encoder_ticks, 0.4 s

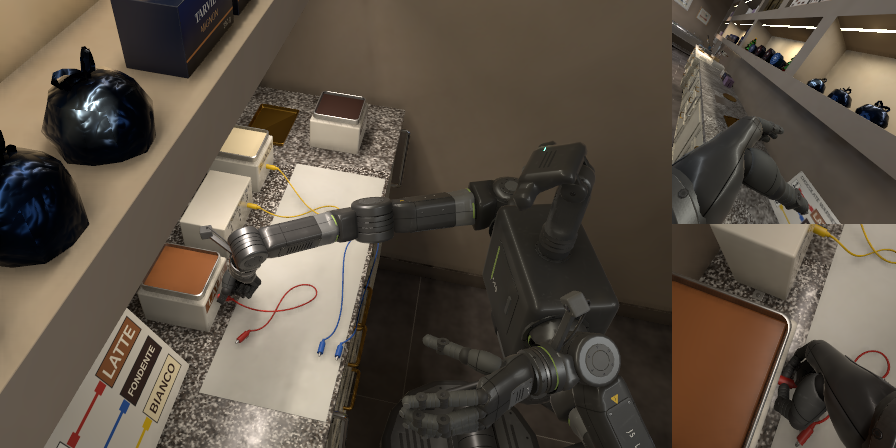R joints 89 -4 -59 26 45 -93 143, 704 -78 936, 44 38 -81, -27 -81 -53, 1, tips 17 35 106, 18 58 108, 7 45 62, -10 43 56, -22 41 51. L joints 35 100 32 128 65 -77 127, 364 380 1397, 92 -35 -16, -38 -90 -21, 96, tips 15 12 123, 21 -106 124, 4 -106 125, -13 -107 122, -28 -104 102. Torso joints 254. Base. Camera 518 755 2046, -6 -70 -71, -100 4 4
3061,2001,1372,2342,2562,995,3678,1,17,35,106,18,58,108,7,45,62,-10,43,56,-22,41,51,2445,3182,2407,3503,2793,1176,3487,96,15,12,123,21,-106,124,4,-106,125,-13,-107,122,-28,-104,102,254,0,0,2048

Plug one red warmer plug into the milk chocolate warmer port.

3050,2048,1320,2445,2611,980,3714,0,19,48,98,21,43,99,7,45,62,-10,43,56,-22,41,51,2447,3181,2408,3502,2794,1174,3486,96,15,12,123,21,-106,124,4,-106,125,-13,-107,122,-28,-104,102,254,0,0,2048
